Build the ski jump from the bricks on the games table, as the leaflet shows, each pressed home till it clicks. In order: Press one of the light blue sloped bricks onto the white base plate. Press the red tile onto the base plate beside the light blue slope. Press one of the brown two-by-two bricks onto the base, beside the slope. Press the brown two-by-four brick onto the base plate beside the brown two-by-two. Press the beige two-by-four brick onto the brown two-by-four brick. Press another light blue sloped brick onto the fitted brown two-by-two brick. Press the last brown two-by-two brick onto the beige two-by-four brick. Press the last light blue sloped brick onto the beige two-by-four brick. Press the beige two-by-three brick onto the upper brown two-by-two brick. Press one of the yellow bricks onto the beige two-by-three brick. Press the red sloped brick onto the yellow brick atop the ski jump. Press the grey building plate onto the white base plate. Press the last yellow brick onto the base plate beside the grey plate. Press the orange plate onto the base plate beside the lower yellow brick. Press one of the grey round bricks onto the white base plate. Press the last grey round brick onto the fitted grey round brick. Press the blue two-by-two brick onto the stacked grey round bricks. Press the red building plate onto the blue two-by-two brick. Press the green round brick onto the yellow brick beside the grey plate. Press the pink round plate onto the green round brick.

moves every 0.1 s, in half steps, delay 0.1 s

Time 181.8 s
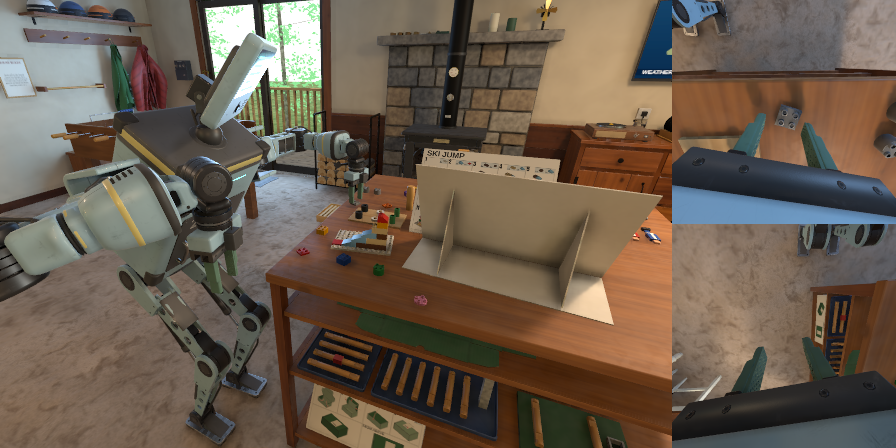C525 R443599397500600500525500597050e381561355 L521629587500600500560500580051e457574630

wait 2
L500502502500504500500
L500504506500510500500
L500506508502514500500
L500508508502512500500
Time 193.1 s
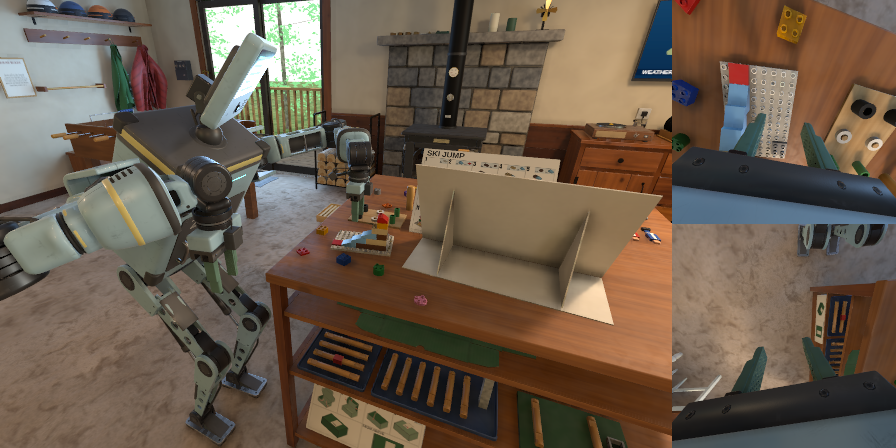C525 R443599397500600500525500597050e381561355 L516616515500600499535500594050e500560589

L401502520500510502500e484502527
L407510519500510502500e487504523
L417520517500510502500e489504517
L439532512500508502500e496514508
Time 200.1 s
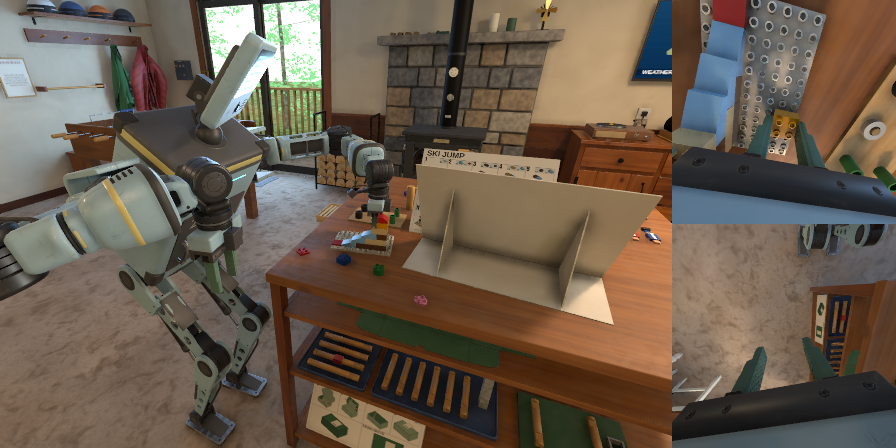C525 R443599397500600500525500597050e381561355 L534629511500600499524501597031e504566581

L500524500
L500522500
L500522502500500500500
hold
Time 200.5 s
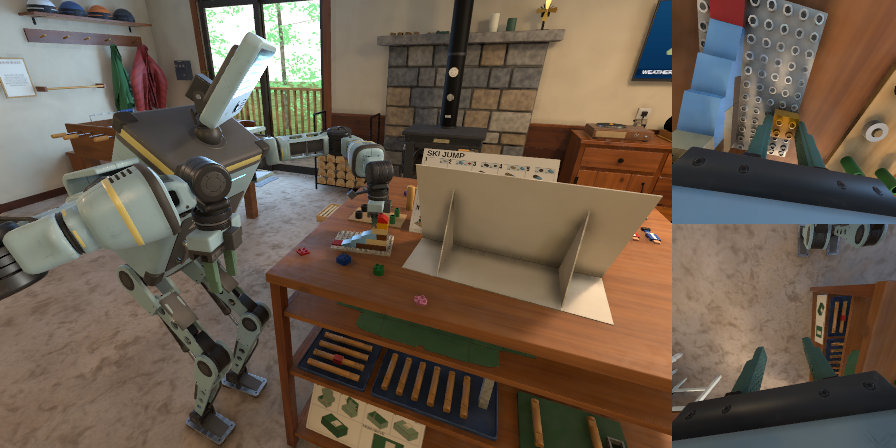C525 R443599397500600500525500597050e381561355 L534630511500600500524501597031e504566581

hold
L500512500
L500502500500500500520
L500500500
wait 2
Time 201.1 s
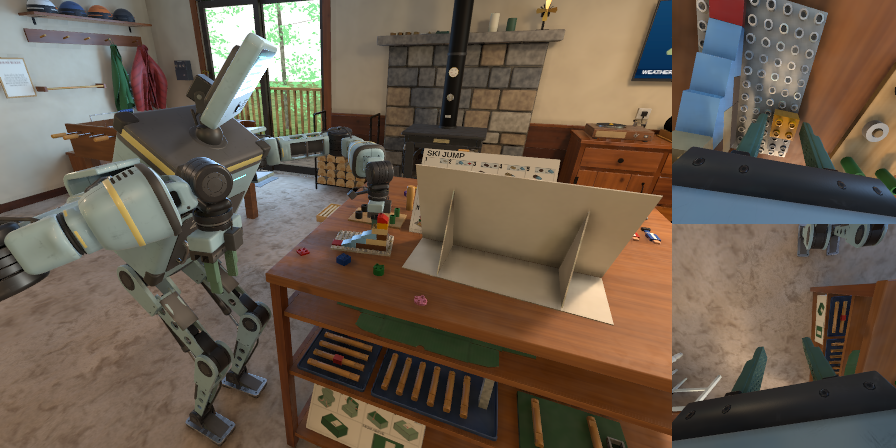C525 R443599397500600500525500597050e381561355 L534630511500600500524500597051e504566581

L500496500
L500486500
L500472502500498500500
L502448506502494500500
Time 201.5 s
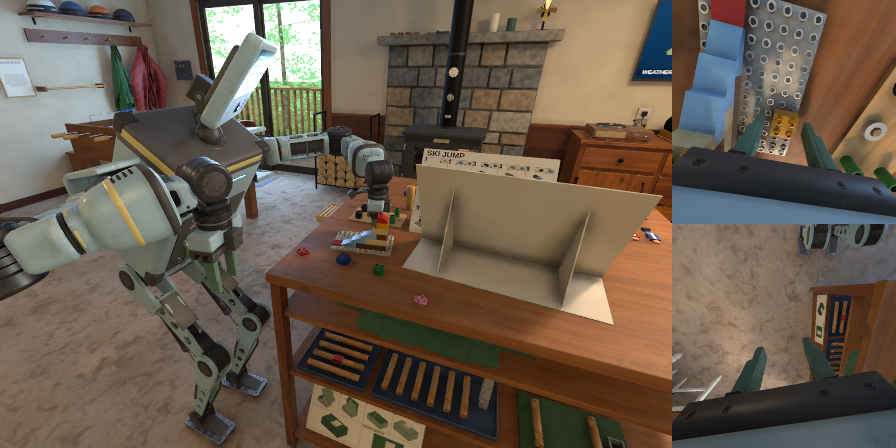C525 R443599397500600500525500597050e381561355 L534628511500600499524501597051e504565581

Re500500500 L505432516502488500500e491468512
L514430541500482500500
L520444567500480500500
L523464583500480500500
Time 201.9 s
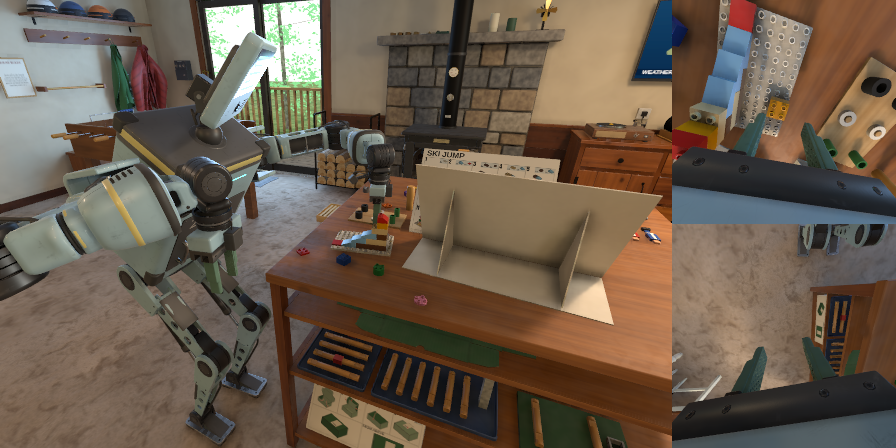C525 R443599396500600500525500597050e381561355 L536614518500600500513500599051e500560588

L527482592500480500500
L528492596502480500500
L526498596502480500500e469502548
L526500596500478498500
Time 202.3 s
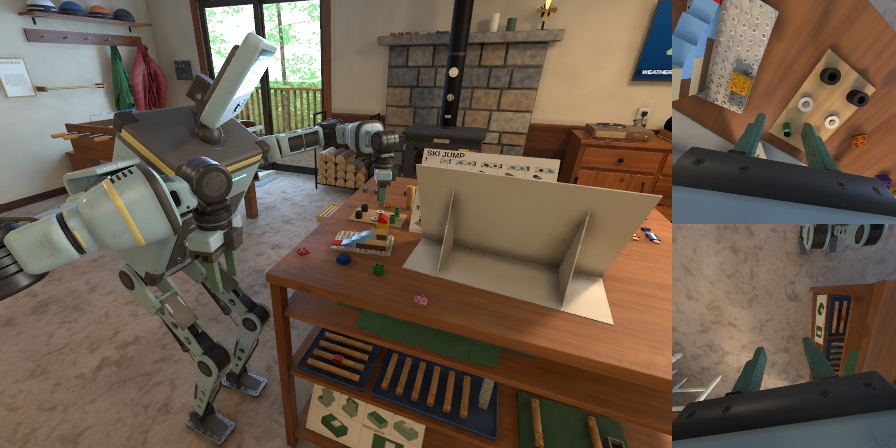C525 R443599397500600500525500597050e381561355 L541610535500600500500500600051e496561597

L528500596500478498500
L528500596502480500500
L528504596502480500500
L527512594500480500500
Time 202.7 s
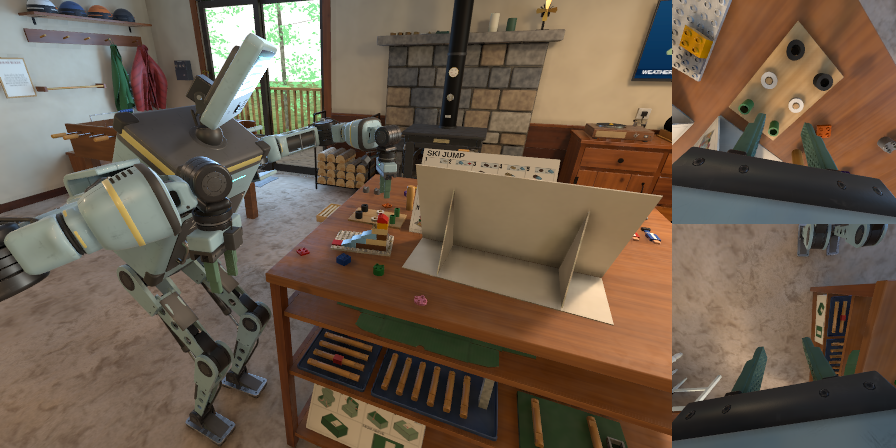C525 R443599397500600500525500597050e381562355 L547610556500600500484500599051e489563606

L525522590500480500500e479506523
L522540575502480500500
L517554553502482498500
L510560531500486498500
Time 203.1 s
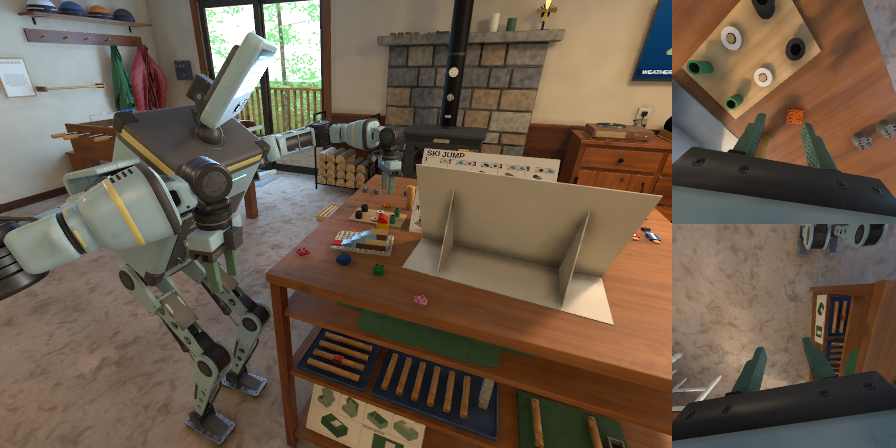C525 R443599397500600500525500597050e381561355 L552615575500600500469500595051e485565611

L503554514500488500500
L500540506
L500526500
L500512500
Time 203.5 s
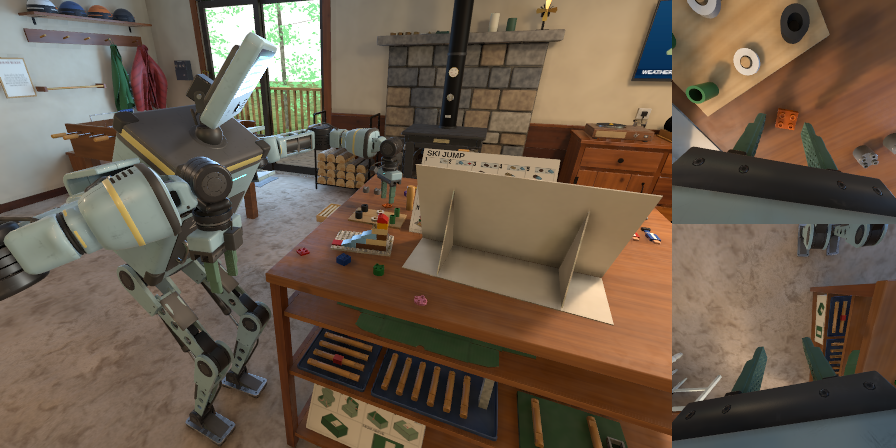C525 R443599397500600500525500597050e381561355 L553627580500600500461500592051e484568612

hold
L500500500
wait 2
L502502502
L504504504500498500500
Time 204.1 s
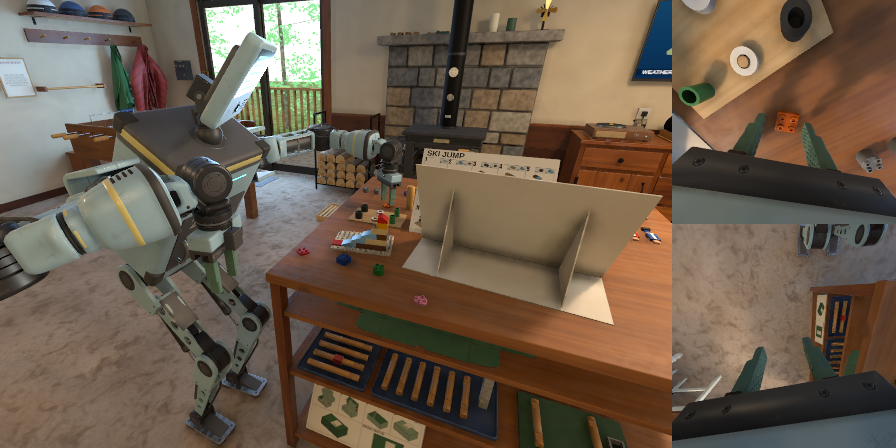C525 R443599397500600500525500597050e381561355 L553628580500600501461500592051e484569612

L504506506498496500500
L504506508498494500500
L502508508
L502510504
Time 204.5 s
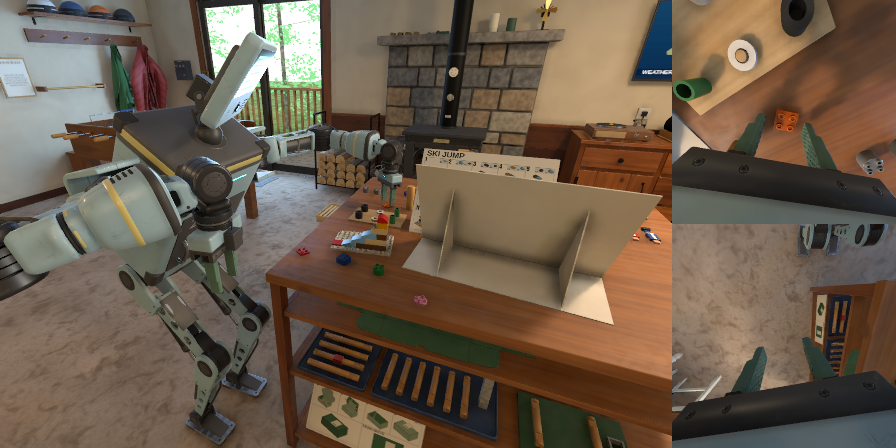C525 R443599397500600500525500597050e381561355 L554629581500600500459500591051e484569612

L500512500
L500512500
L500512500
L500512500
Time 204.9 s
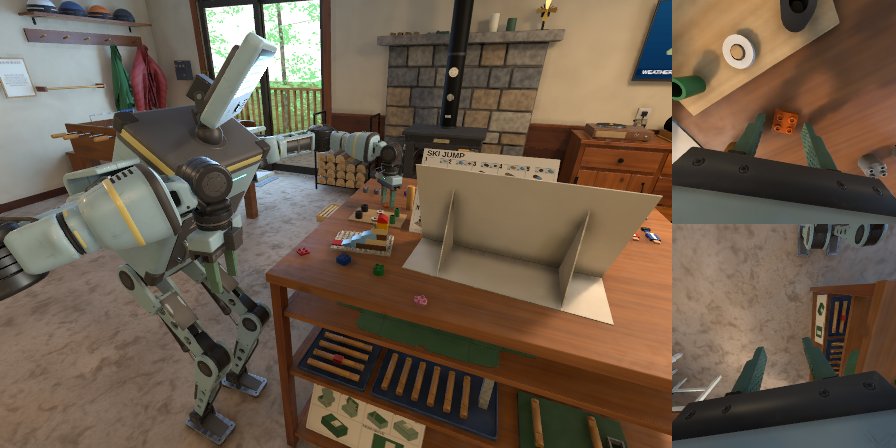C525 R443599397500600500525500597050e381561355 L554632582500600500458500591051e484570612

L500510500
L500510500
L500500500
hold
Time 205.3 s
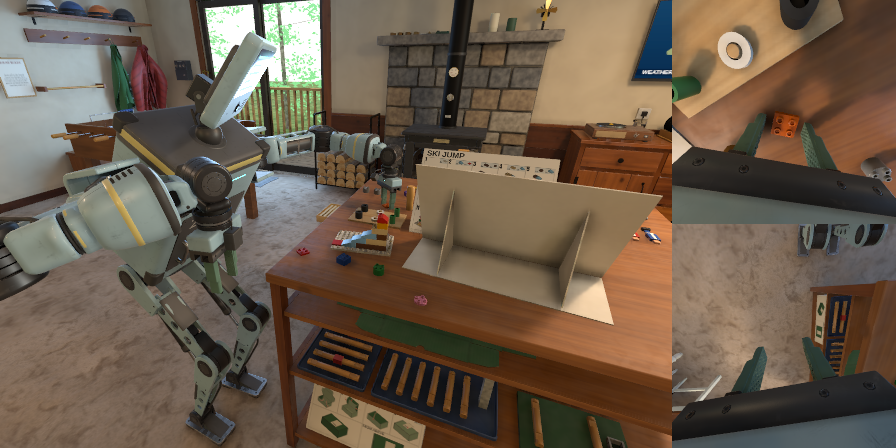C525 R443599397500600500525500597050e381561355 L554633582501600500458501591050e484570612

hold
hold
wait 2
L500496500
L500494500500500500460
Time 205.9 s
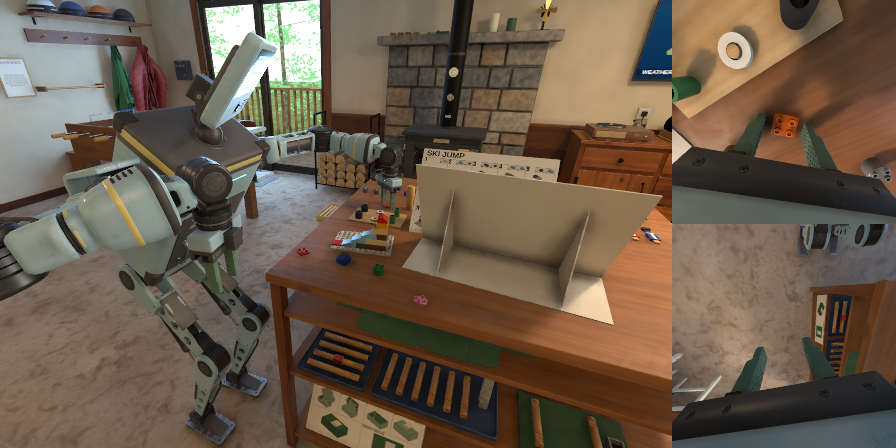C525 R443599397500600500525500597050e381561355 L554633582500600500458500591051e484570612

L500496500500500500460
L500498500500500500460
L500500500500500500469
hold
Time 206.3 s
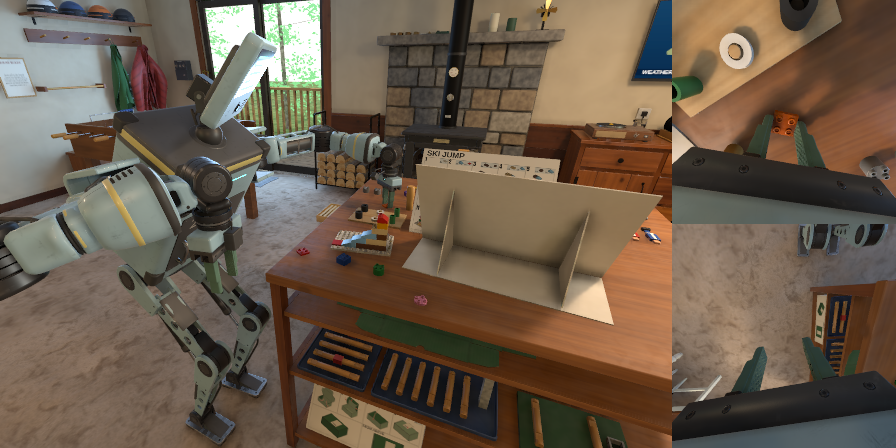C525 R443599397500600500525500597050e381561355 L554633582500600500458500591031e484570612

L500500500
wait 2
L500484500
L500466498500502500500
L497442488500508500500
L490428473500516500500
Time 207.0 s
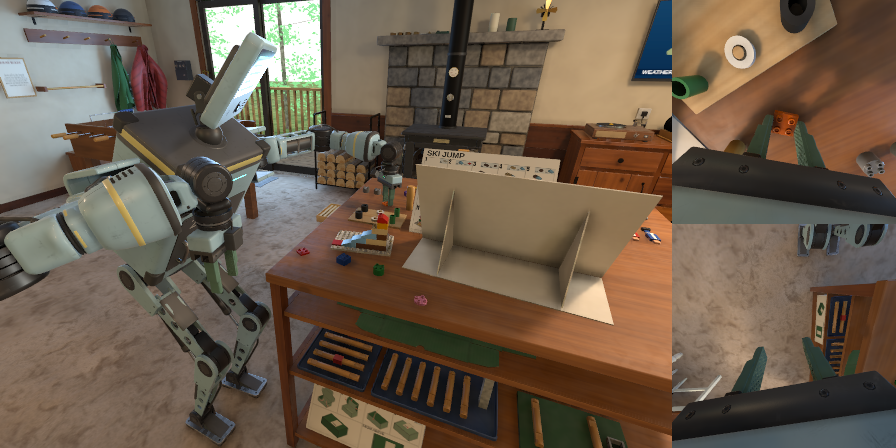C525 R443599397500600500525500597050e381561355 L554629581500600500459501591031e484569612

L477432447500522500500
L468448424500524500500
L463470408502524502500e513484481
L460488403500524502500e519486477
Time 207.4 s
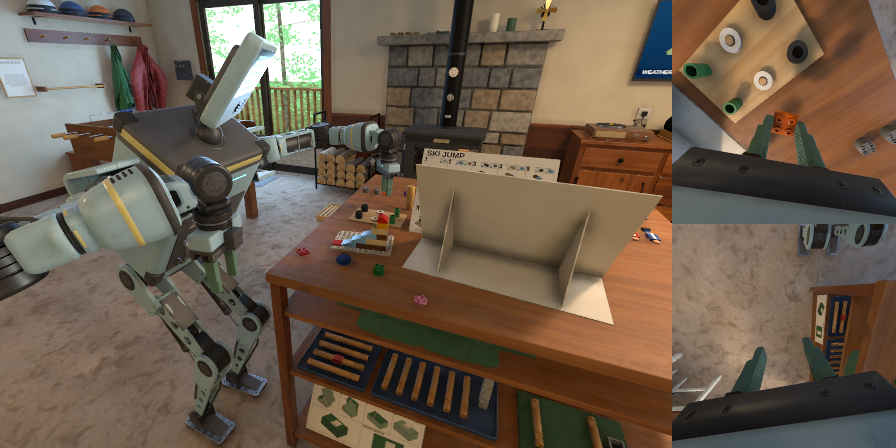C525 R443599397500600500525500597050e381561355 L549615568501600500475500597031e486565610

L458496401500524502500e521490475
L458498401500524502500e524492471
L460498400500524500500
L460498399498524500500
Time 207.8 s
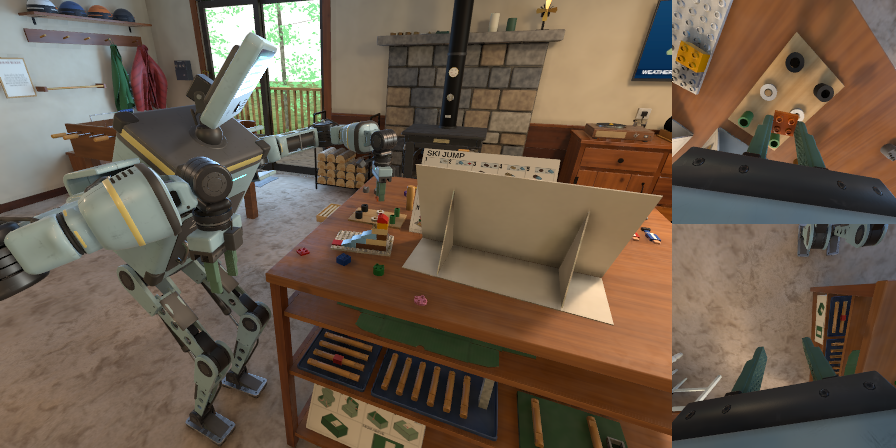C525 R443599397500600500525500597050e381561355 L541613549500600500491500600031e490564605

L458500401498524502500
L458502403500524502500e533490446
L461510408500524500500e533492442
L467518416500522500500e529496444
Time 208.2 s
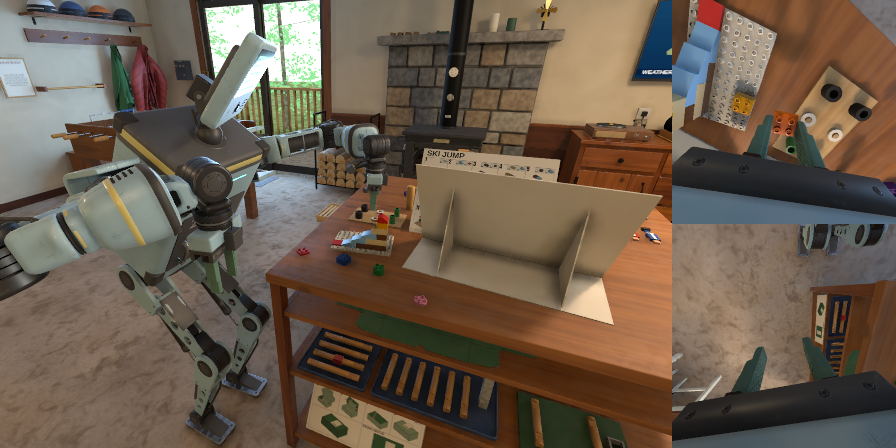C525 R443599397500600500525500597050e381561355 L532613527500600500509500600031e497562595

L474534438498518502500e520506461
L484544465498512500500
L493540486498506500500
L498526496
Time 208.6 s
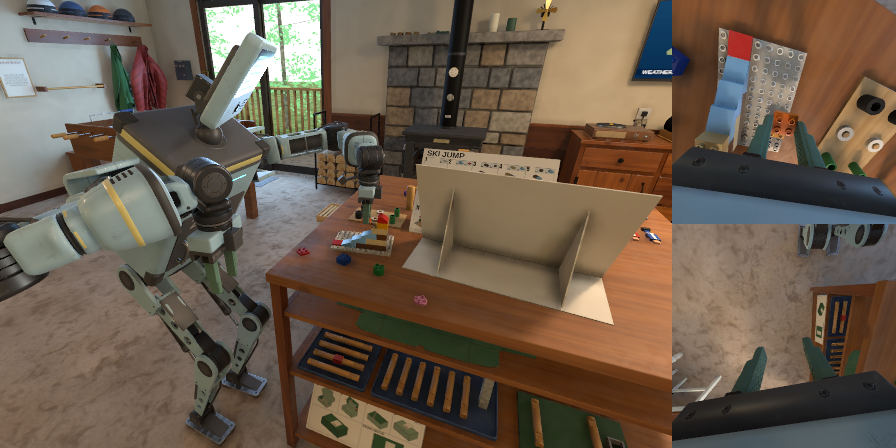C525 R443599397500600500525500597050e381561355 L526621513500600500523500597031e502564586

L500514500500502500500
hold
hold
hold
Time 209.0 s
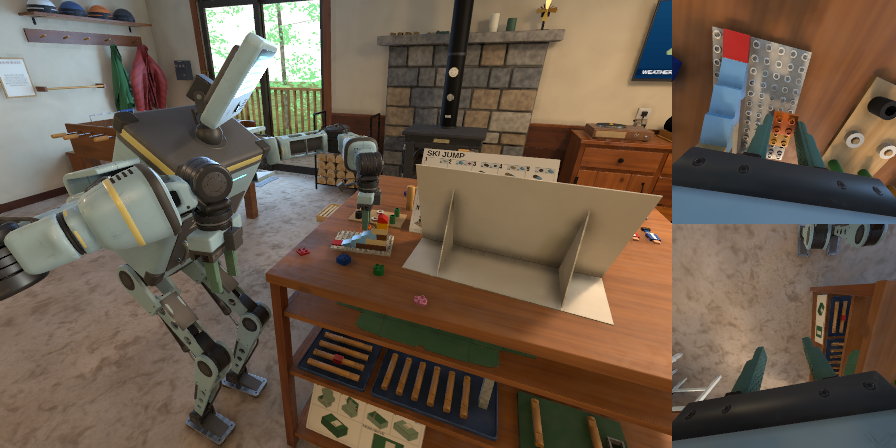C525 R443599397500600500525500597050e381561355 L526624513500600500524500597031e502565585

hold
L500502500
L500508500
L500516502
L500522500
L500524500
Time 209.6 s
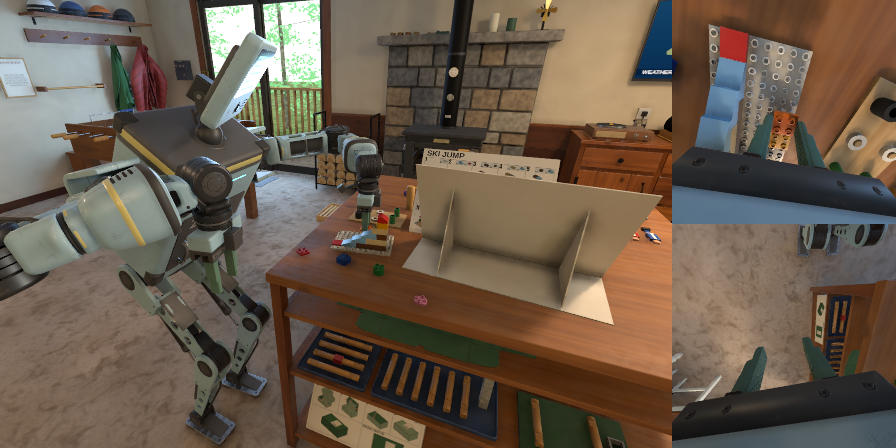C525 R443599397500600500525500597050e381561355 L526627513500600500524500597031e502566585

L500520500
L502510500
hold
hold
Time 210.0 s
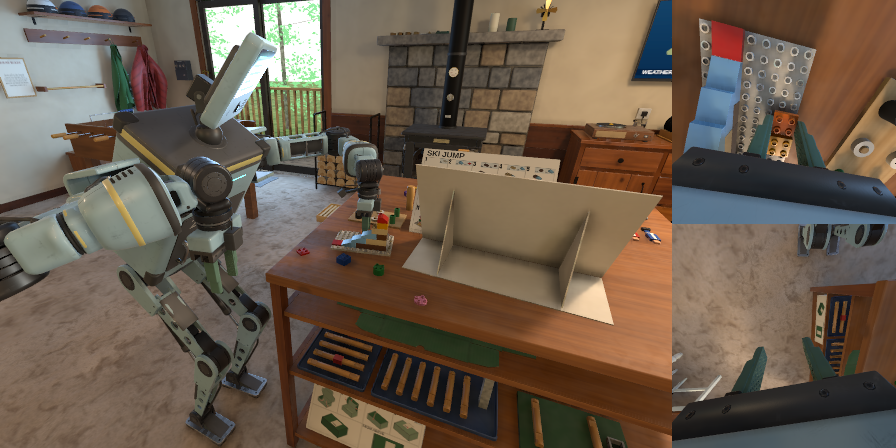C525 R443599397500600500525500597050e381561355 L527629513500600500524500597031e502567585

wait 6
L500502500
L500506500
L500510500
L500512500
L500514500
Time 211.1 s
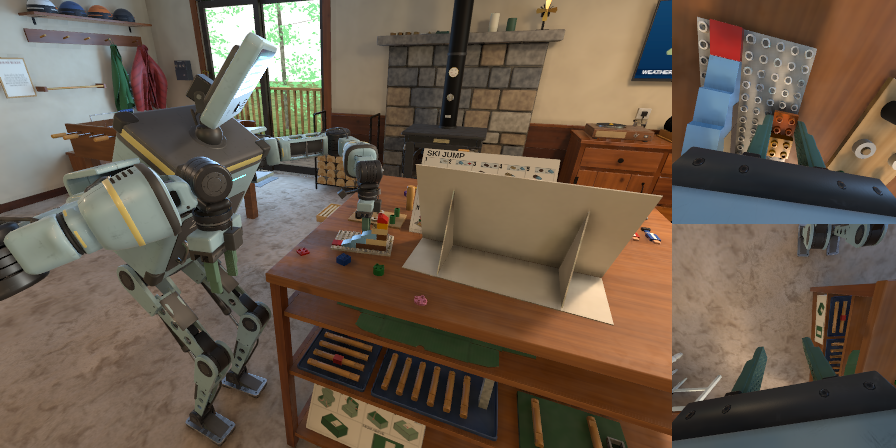C525 R443599397500600500525500597050e381561355 L527630513500600500524500597031e502568585

L500516500
L500514500
hold
hold
L500506500
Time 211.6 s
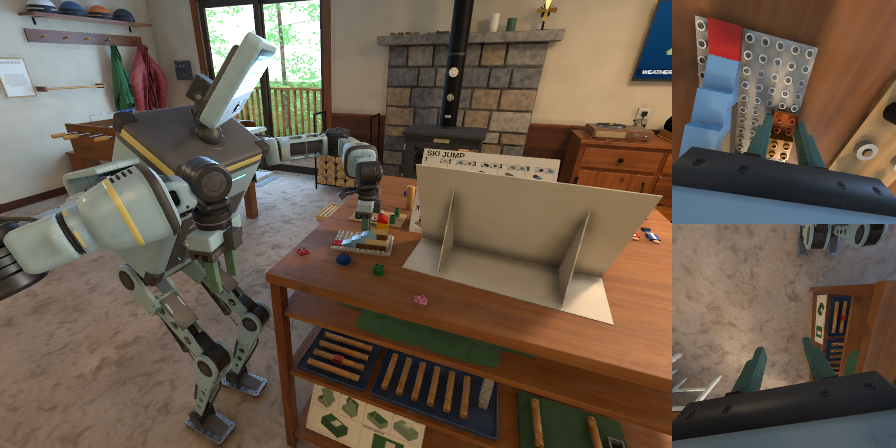C525 R443599397500600500525500597050e381561355 L527631513500600499524501597031e502568585

L500500500502500500510
L500500500500500500508
hold
hold
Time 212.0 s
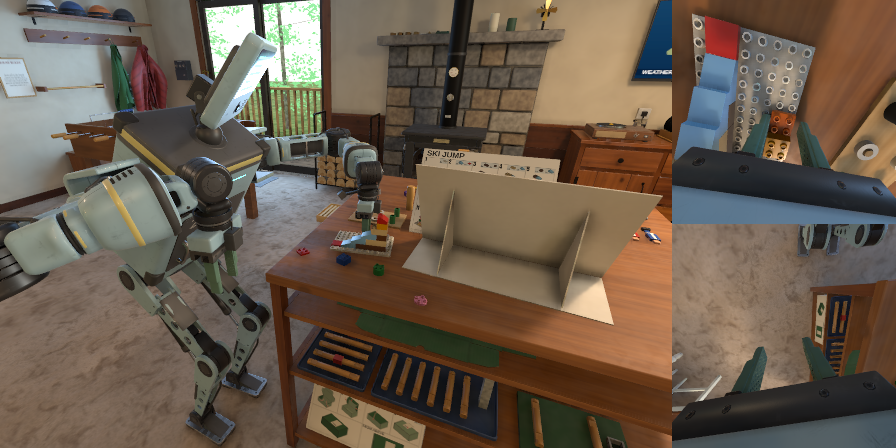C525 R443599397500600500525500597050e381561355 L527631513500600499524501597039e502568586

L500498500
L500490500
L502482500
L500486500
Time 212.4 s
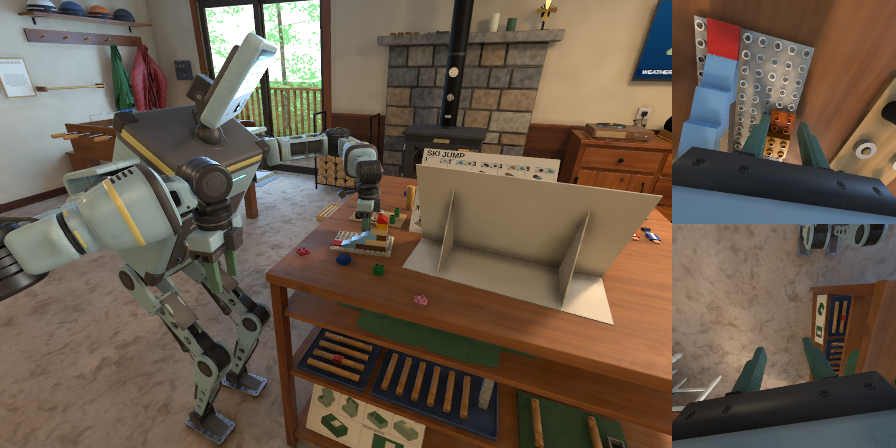C525 R443599397500600500525500597050e381561355 L527629513500600499524501597039e502568586

L500494500
Le500490498
L500500500500500500473
hold
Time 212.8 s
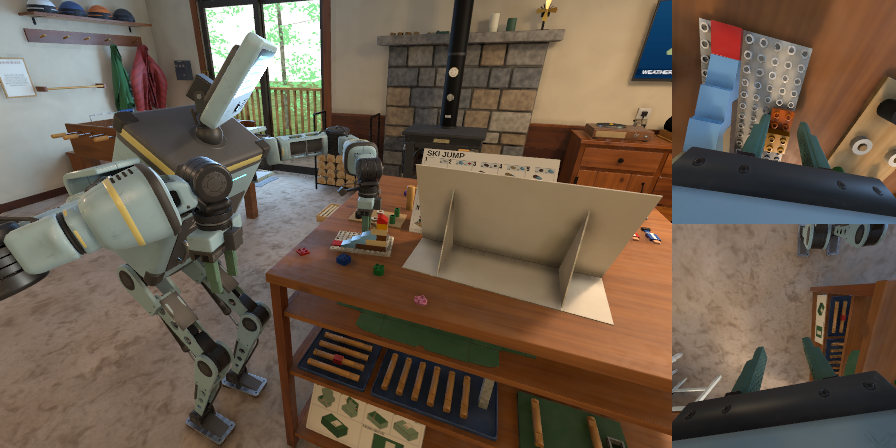C525 R443599397500600500525500597050e381561355 L527628513500600499524501597037e502566586

hold
hold
L500502500
L500508500
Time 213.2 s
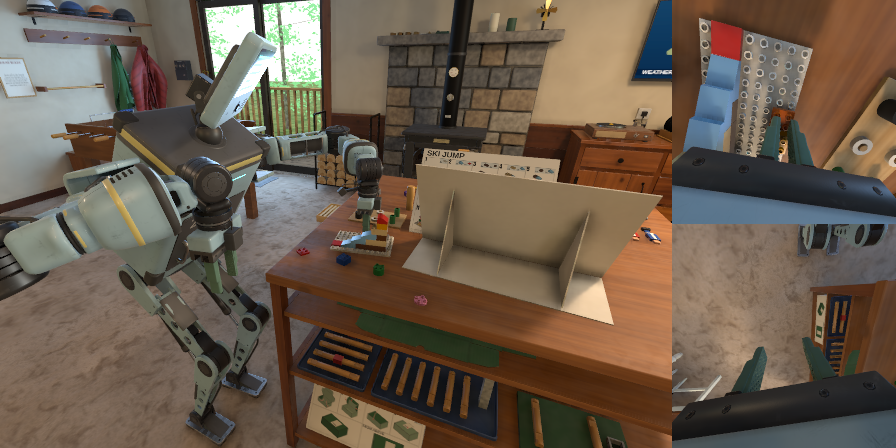C525 R443599397500600500525500597050e381561355 L527628513500600499524501597012e502566586

L500516500
L500518500
L500520500
L500520500
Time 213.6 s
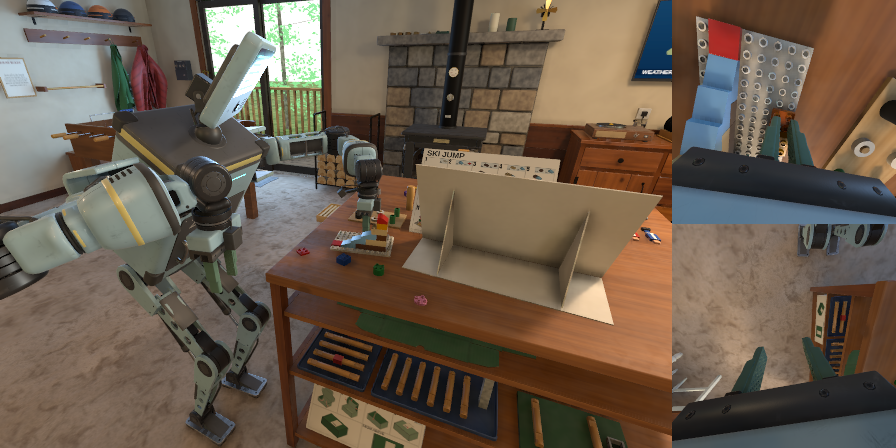C525 R443599397500600500525500597050e381561355 L527629513501600499524501597012e502567586

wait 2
L500514500
L500506500
L500496500
L500486500502500500538
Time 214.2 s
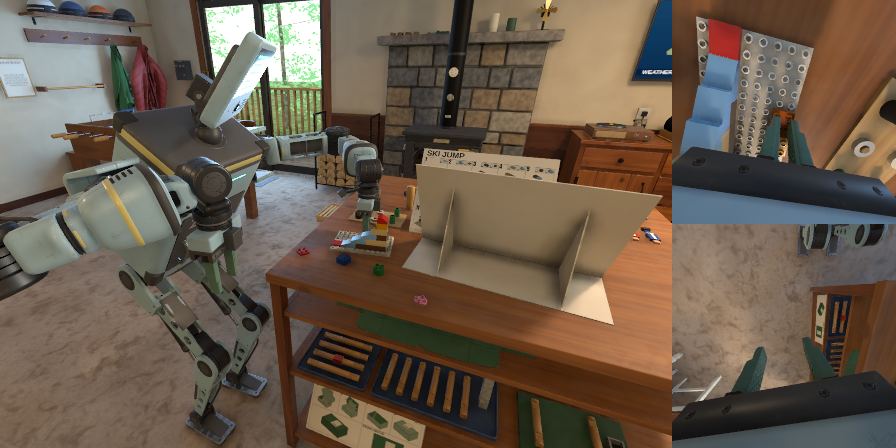C525 R443599397500600500525500597050e380561355 L527629513500600499524500597012e502567585

L500476500
L500472500
L502470506
L505468518500502500500
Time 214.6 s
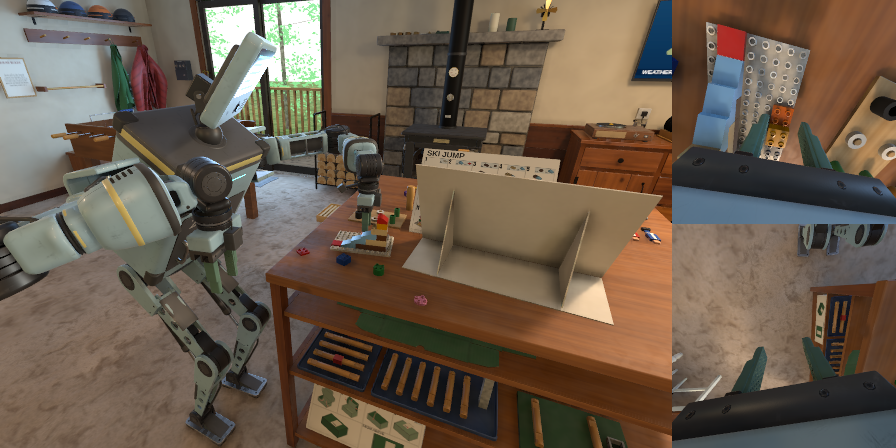C525 R443599397500600500525500597050e380561355 L527623513500600500524500597050e502565586

L509466545500504500500
L516468573500504500500
Re500502500 L519480593500506500500e462496568
L522490601500506500500
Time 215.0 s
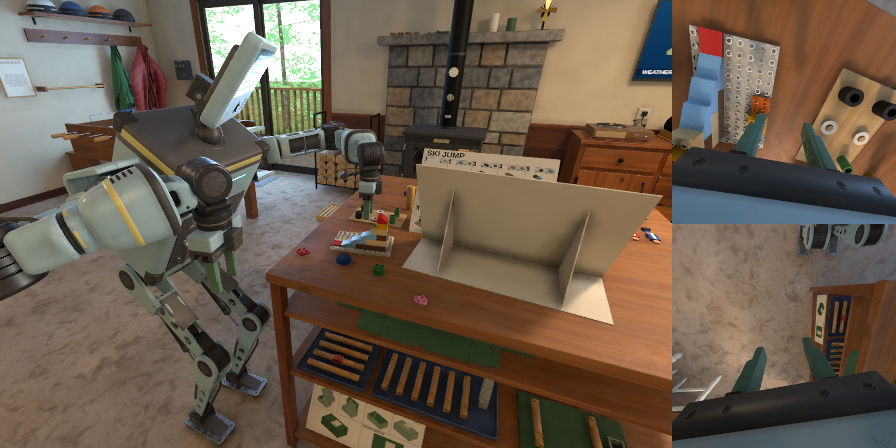C525 R443599397500600500525500597050e381561355 L529617525500600500527500596050e498564593

L522494605500506500500
L522496605500506500500
L522498605500506500500
L524500608502506500500
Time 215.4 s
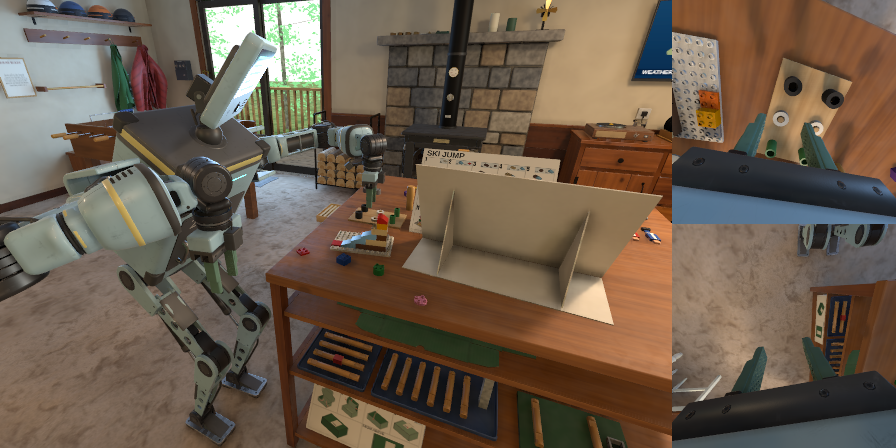C525 R443599397500600500525500597050e381561355 L534616548501600499531501595050e488565607

L524500606502506500500
L522498605500506500500
L522498605500506500500
L522498605502506500500
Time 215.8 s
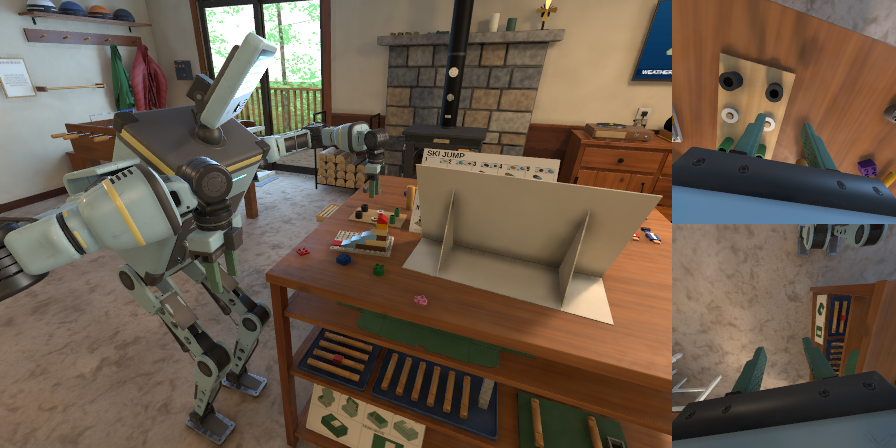C525 R443599397500600500525500597050e381561355 L539616574500600499536501593050e476569619

L524498606502508500500
L524498608500508500500
L522498605500506500500
L522502603502506500500
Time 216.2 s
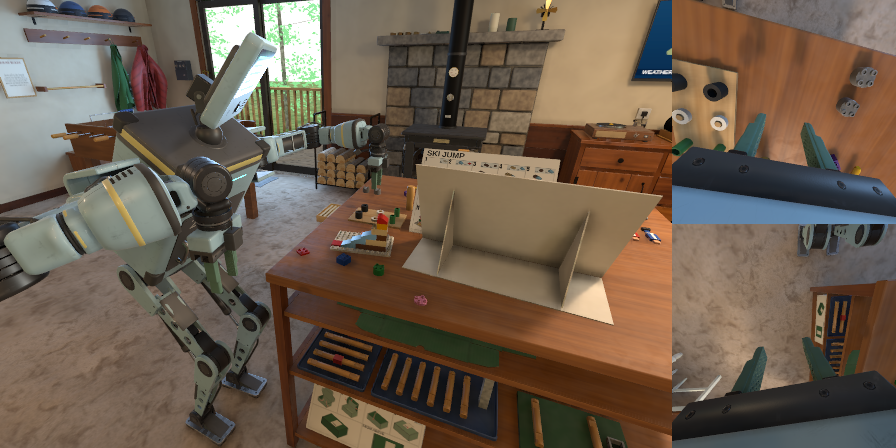C525 R443599397500600500525500597050e381561355 L543615595500600499541501591050e472570622

L522508599502506500500
L521516591500506500500
L514532569500504498500
L510542543502504498500
